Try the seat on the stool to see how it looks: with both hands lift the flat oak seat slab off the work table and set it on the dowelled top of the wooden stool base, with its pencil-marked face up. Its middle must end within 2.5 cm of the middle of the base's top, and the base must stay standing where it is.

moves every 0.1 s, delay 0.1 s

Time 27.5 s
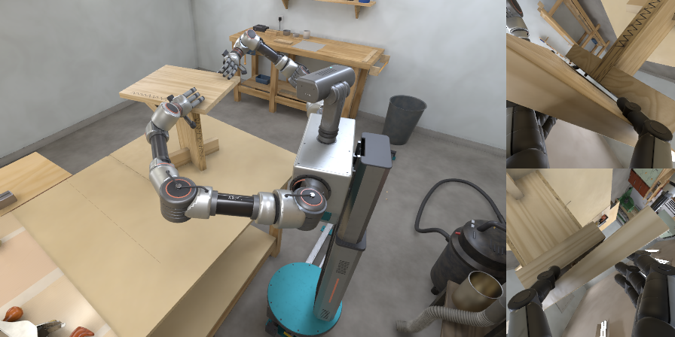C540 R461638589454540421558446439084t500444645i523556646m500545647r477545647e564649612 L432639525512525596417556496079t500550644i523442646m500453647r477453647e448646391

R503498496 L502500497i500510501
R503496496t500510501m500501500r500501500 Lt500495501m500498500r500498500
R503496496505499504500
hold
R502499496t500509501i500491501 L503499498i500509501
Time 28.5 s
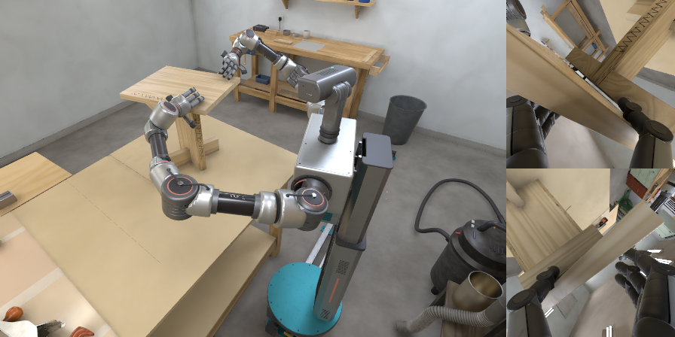C540 R461639588457543420553440440087t500442645i523557646m500546647r477546647e561649612 L432640526515529594422562493083t500552644i523442646m500451647r477451647e448646393

R493503501495500484500t500496500i500505500m500505500r500505500 L492500502492500485500t500505500i500495500m500495500r500495500
R492502502495500484500t500498500i500503500m500508500r500508500 L492500502493500484500t500505500i500498500m500494500r500494500
R493502503494500485500t500501500i500499500m500508500r500508500 L494500502494501485500i500501501
R499501507496500490500i500496500 L495500495495500490500i500504500
R507501514499500496500 L496499486i500505500
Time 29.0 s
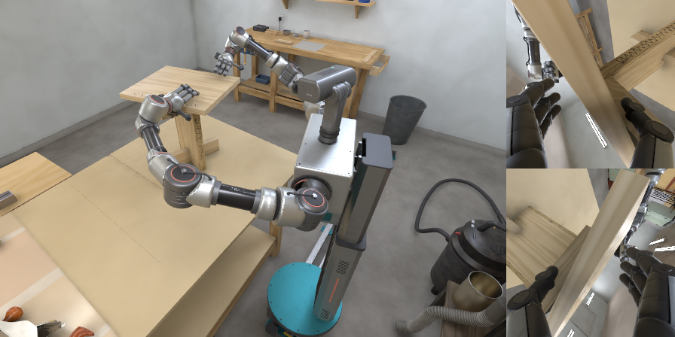C540 R458640590469543415534422448097t500440645i523559646m500555647r477555647e550645608 L428640526526536590441579485094t500557645i523439646m500445647r477445647e449641401

R515499523500500499500 L496499473i500504500m500499499r500499499
R520499531e503495501 L495499462
R522499535e503494500 L493499457
R522500536e500494499 L492500458m500499500r500499500
R517501529e497494497 L493500467
